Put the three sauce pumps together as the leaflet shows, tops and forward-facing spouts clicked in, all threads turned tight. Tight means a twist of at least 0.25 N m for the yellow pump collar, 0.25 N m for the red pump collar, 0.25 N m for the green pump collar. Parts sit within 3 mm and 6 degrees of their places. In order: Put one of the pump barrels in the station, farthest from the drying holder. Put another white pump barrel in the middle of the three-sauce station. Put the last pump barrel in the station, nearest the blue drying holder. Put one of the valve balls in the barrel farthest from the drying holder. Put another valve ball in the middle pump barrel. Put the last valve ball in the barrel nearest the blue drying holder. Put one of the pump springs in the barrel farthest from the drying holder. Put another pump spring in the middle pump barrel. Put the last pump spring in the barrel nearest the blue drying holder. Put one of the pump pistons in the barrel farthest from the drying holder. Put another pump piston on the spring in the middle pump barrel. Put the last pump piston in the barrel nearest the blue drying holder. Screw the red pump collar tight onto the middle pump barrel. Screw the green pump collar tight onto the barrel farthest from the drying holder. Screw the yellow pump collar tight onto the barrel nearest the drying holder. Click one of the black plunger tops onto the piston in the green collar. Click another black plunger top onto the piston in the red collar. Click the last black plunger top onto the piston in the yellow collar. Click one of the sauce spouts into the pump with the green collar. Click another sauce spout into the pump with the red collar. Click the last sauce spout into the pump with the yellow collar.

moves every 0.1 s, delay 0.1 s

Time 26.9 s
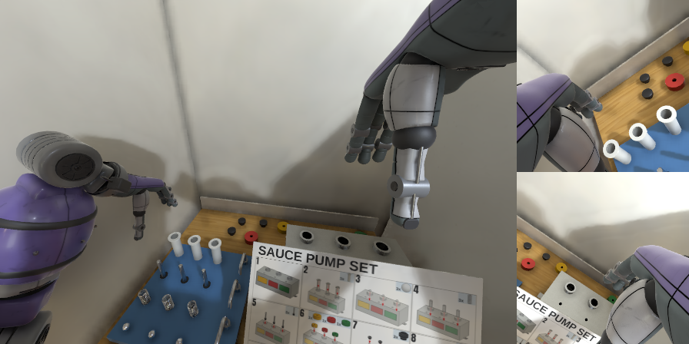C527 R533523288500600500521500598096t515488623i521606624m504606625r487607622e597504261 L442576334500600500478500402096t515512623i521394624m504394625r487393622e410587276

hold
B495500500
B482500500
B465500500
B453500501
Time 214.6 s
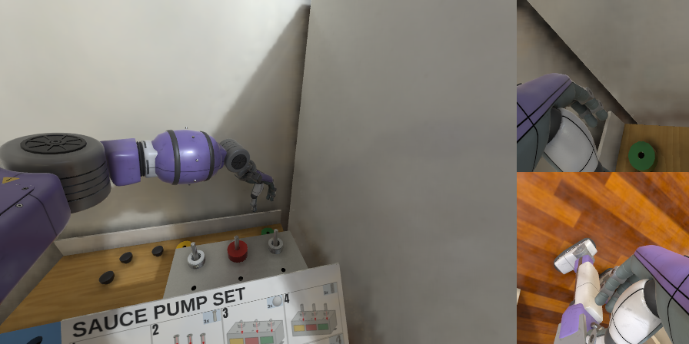C527 R548718186474551582475579444029t515525624i521569625m504569626r488570622e565599161 L510594370499600499431499428068t515494625i523411625m506411625r490460566e436533307

L510546513501506500500
L506542508501504500500
L504536505
L502529503
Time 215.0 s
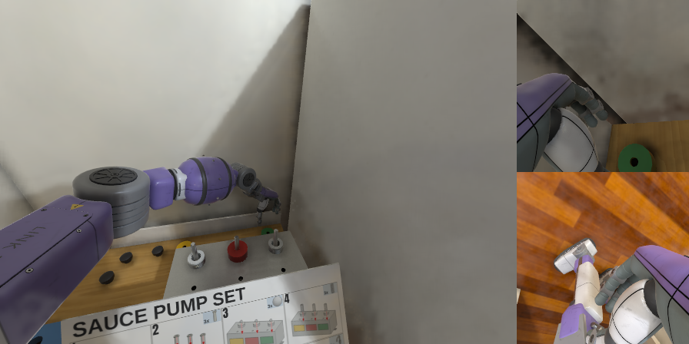C527 R548718186474551582475579444029t515525624i521569625m504569626r488570622e565599161 L515613376500600499424499435068t515494625i523411626m506411625r490460566e446547309

L501519501
L500511500
hold
L500502500
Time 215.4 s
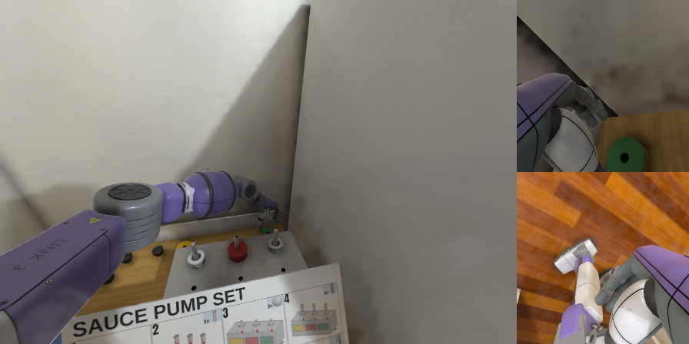C527 R548718186474551582475579444029t515525624i521569625m504569626r488570622e565599161 L515622377500600500424500435068t515494625i523411626m506411625r490460566e449553308

hold
hold
L500504500
L500509500
L500518499
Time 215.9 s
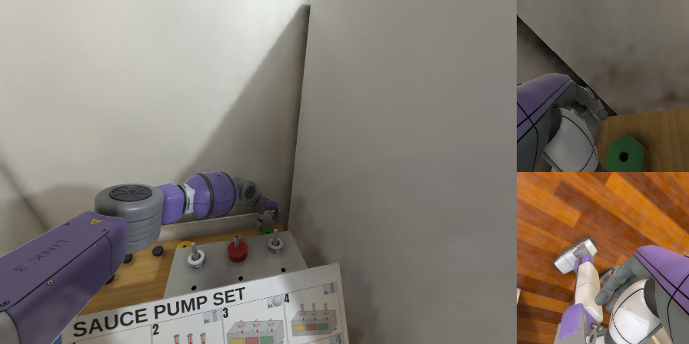C527 R548718186474551582475579444029t515525624i521569625m504569626r488570622e565599162 L515623377500600500424500435068t515494625i523411626m506411625r490460566e450554308

L500524500
L500526499e510514498
L500521500
L500515500
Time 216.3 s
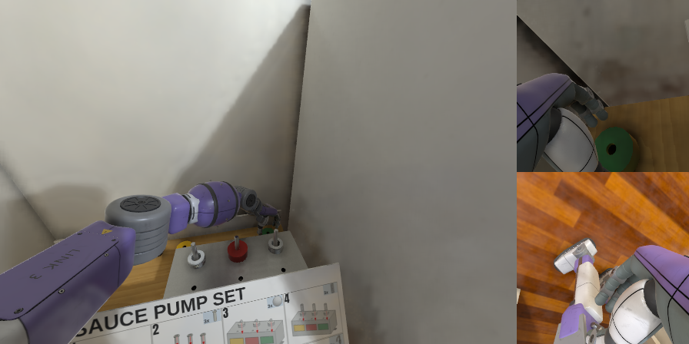C527 R548718186474551582475579444029t515525624i521569625m504569626r488570622e565599161 L515632376500600500424500435068t515494625i523411626m506411625r490460566e452559307

L500509500
L500504500500501500500
hold
L500500500
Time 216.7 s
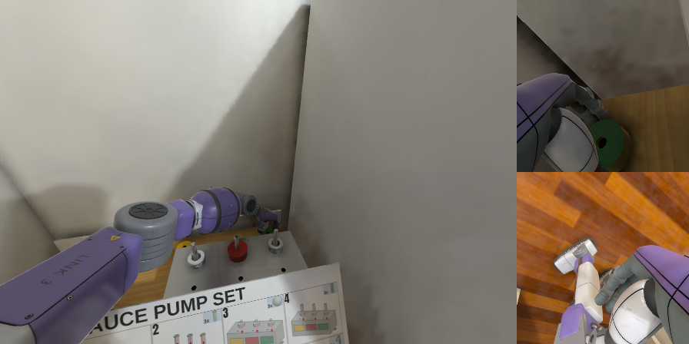C527 R548718186474551582475579444029t515525624i521569625m504569626r488570622e565599161 L515636376500600500424500435068t515494625i523411626m506411625r490460566e454562306

hold
Lt500498500i500502500m500503500
Lt500496500i500504500m500505500
Li500504500m500505500
Lt500496500i500504500m500505500
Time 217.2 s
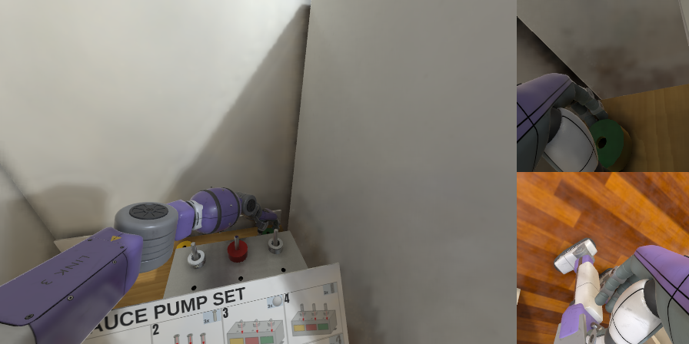C527 R548718186474551582475579444029t515525624i521569625m504569626r488570622e565599161 L515636376500600500424500435062t515492625i523414626m506415625r490460566e455562306

Lt500497500i500504500m500505500
Lt500497500i500504500m500505500
Lt500497500i500505500m500505500
Lt500496500i500505500m500505500
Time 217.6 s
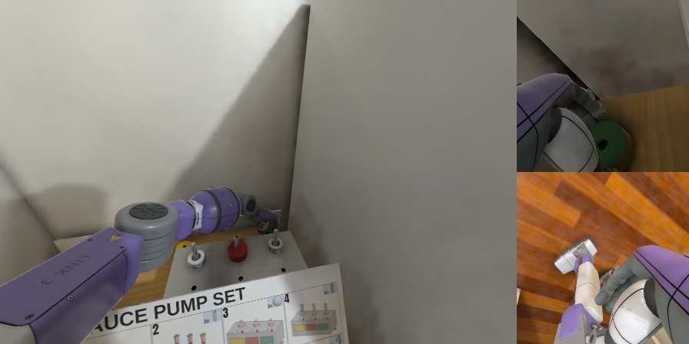C527 R548718186474551582475579444029t515525624i521569625m504569626r488570622e565599161 L515636376500600500424500435054t515489625i523419626m506420626r490460566e455562306

Lt500501500i500505500m500500499
Li500505500
Lt500496499i500501499m500503499r500500499
Lt500487499i500503499m500507499r500500497
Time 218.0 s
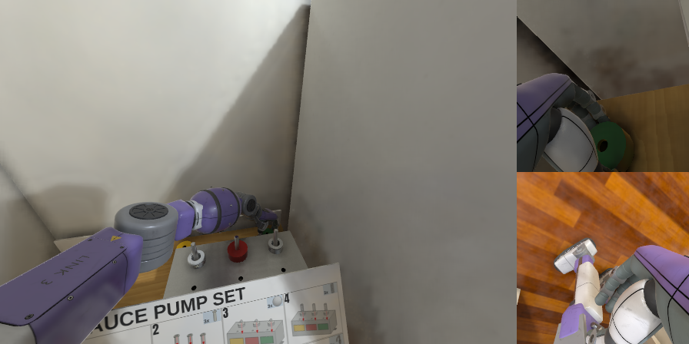C527 R548718186474551582475579444029t515525624i521569625m504569626r488570622e565599161 L515636376500600500424500435053t515490625i524423626m506421625r490460566e455562306

Lt501480498i499506499m500509499
Li499508499r500500497
L500499500t501482497i499509499m500510498r500500497
L500495500r500500497
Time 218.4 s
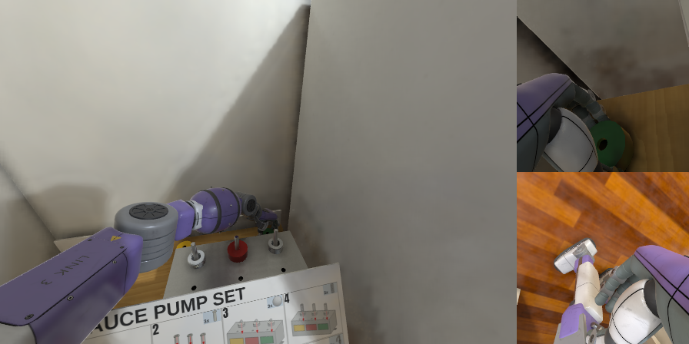C527 R548718186474551582475579444029t515525624i521569625m504569626r488570622e565599161 L515636376500600500424500435049t515487625i524423625m506423625r490460563e455562306

L500488500500499500500r500500497
L499476501500498500500r500500497
L498465501500496500500
L497457500500491500500r500499497e483463505
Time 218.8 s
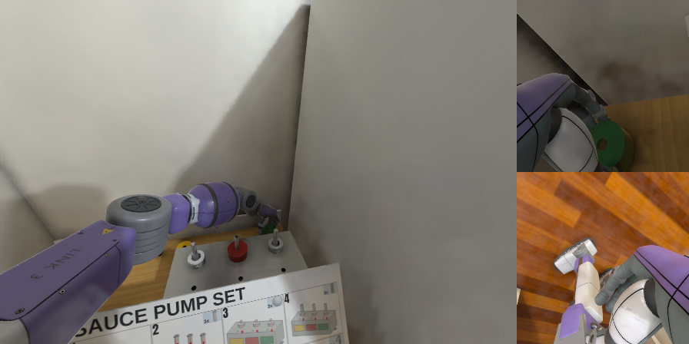C527 R548718186474551582475579444029t515525624i521569625m504569626r488570622e565599161 L515629377500600500425500434049t516487624i524423625m506423625r490460559e452558307

L496455499500485500500
L495458498500482500500
L496465495499481500500t501482498r500499499
L497469493499481500500
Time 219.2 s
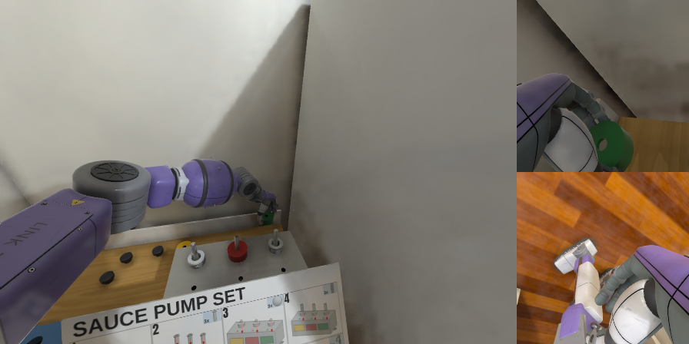C527 R548718186474550582475579444029t515525624i521569625m504569626r488570622e565599161 L513612376500600501440500420049t516487624i524423625m506423625r490459557e446543309

L498472491499481500500e497472498
L498474488500481500500e499472498
L499474486500481500500
L500475484500481500500
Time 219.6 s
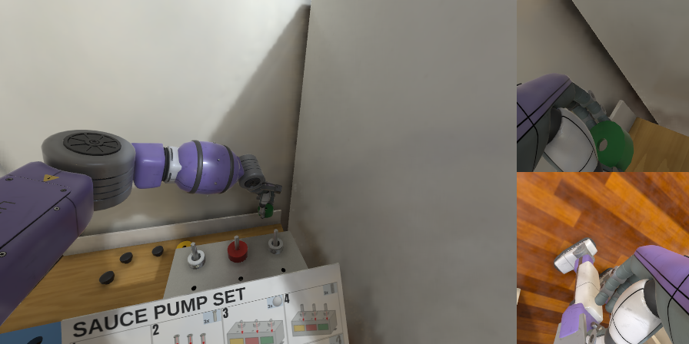C527 R548718186474551582475579444029t515525624i521569625m504569626r488570622e565599161 L512600372500600500464500407049t516487624i524423625m506423625r490458556e443531308

L501473482499481500500
L502475479499481500500
L503474477499481500500
L504475475500481501500
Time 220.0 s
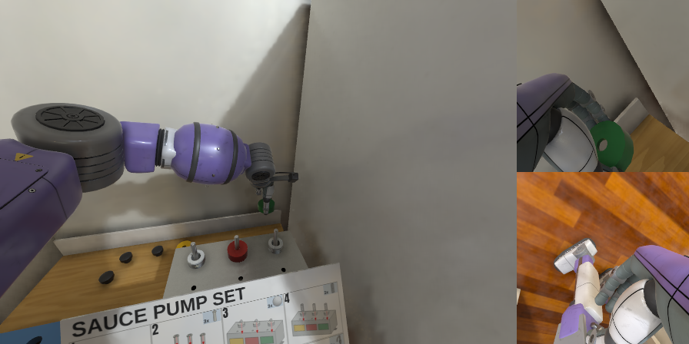C527 R548717186474551582475579444029t515525624i521569625m504569626r488570622e565599161 L512589364500600500491500400049t516487624i524423625m506423625r490458556e443522307

L505474473500481501500e512478495
L506474470499481500500e514476494
L507475468499481500500
L507477468499483500500
